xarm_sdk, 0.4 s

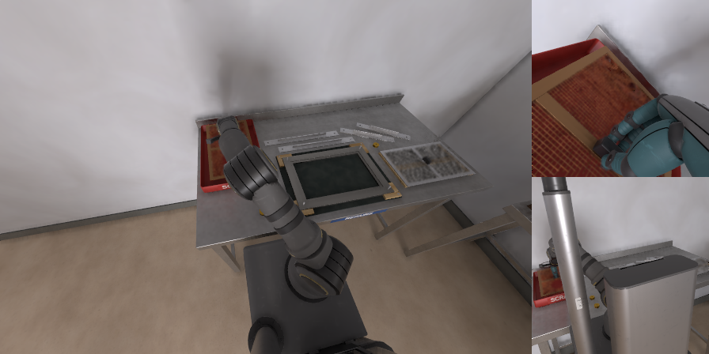R 628 188 58, 4 1 -100, 100 1 4, 5, tips 12 29 104, 19 46 105, 4 47 104. Base. Head -12 54. Camera 11 145 630, 57 -12 -81, -20 -98 0
arm.set_servo_cartesian([628.2, 188.4, 57.5, 177.8, -0.8, 90.4])
arm.set_gripper_position(55)
arm.move_thumb(11.8, 28.6, 103.9)
arm.move_index(19.5, 46.1, 105.0)
arm.move_middle(4.5, 46.7, 104.0)
base.move(0.0, 0.0, 0.0)
head.move(-11.6, 54.4)

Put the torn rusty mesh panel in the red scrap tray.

arm.set_servo_cartesian([620.8, 188.8, 51.0, 177.8, -0.7, 89.9])
arm.set_gripper_position(5)
arm.move_thumb(19.3, 70.2, 75.9)
arm.move_index(15.0, 23.8, 92.6)
arm.move_middle(3.6, 27.2, 91.6)
base.move(0.0, 0.1, 0.0)
head.move(-11.7, 54.4)
